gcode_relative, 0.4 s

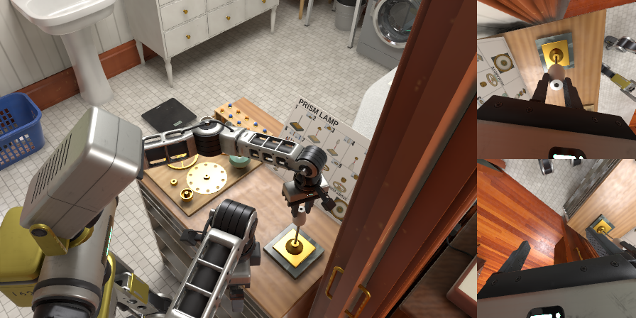R 389 -110 398, 0 0 -100, 0 100 0, 110. L 581 151 233, 0 0 -100, -96 -27 0, 29. Base. Camera 378 -453 1151, 3 66 -75, 100 -5 0

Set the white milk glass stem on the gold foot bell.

T2 G91 G1 X0.9 Y-1.9 Z-19.7 A0.0 B0.0 C0.0 S19.0
